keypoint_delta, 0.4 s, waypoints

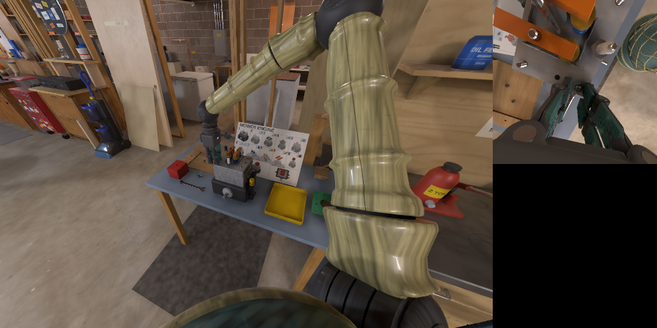R -151 466 635, 0 100 0, -26 0 -97, 21. Base. Head -32 38. Camera 683, 0 62 79, 100 0 0

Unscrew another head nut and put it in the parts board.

R507499510527500479474500522 B500500500 E501500
